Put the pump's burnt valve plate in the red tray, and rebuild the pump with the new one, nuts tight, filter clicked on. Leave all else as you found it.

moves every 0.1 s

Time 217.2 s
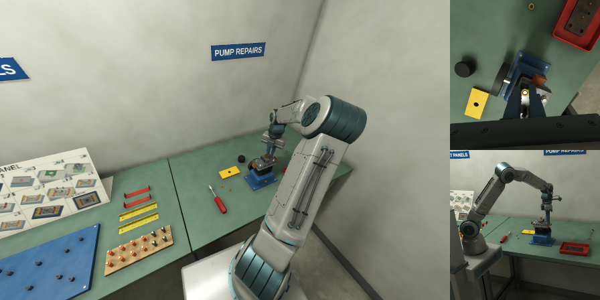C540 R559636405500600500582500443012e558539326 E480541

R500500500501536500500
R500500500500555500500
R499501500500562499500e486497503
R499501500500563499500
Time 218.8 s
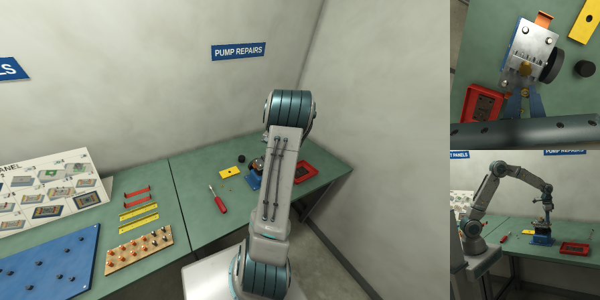C540 R559636405500600500426500567012e534536332 E480541

R501500501501563499500
R501500501500563499500
R501500501500563499500
R502500501500563499500e487502505
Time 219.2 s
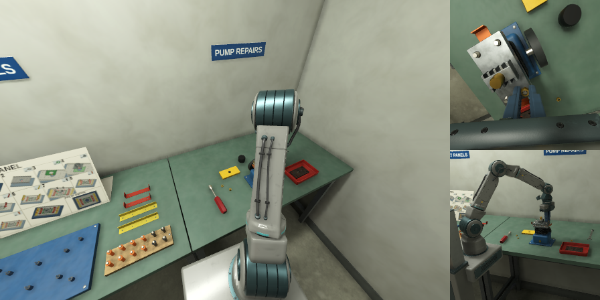C540 R559636405499600500505500600012e528537334 E480541

R502500501500563499500
R502500500500562499500
R502500500500561498500
R502500500500548498500
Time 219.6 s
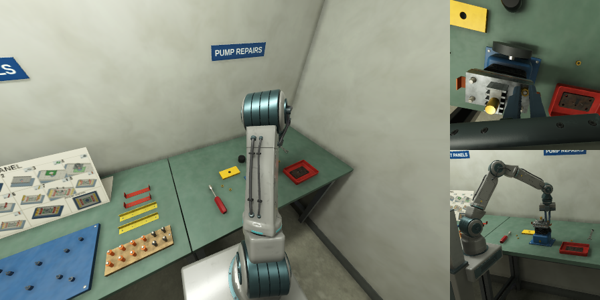C540 R559637405499600500579501561012e522539336 E480541

R501500500500525499500
R501500500500507499510
R501500500500501499509
hold
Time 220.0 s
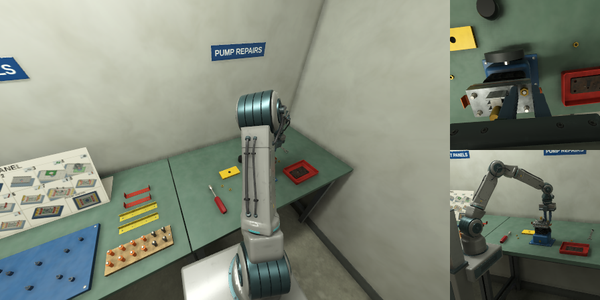C540 R559637405500600500591500542021e520540337 E480541

R500500499500499500500
R500500499500486500500
R500500500500463500500
R500500500500445501500
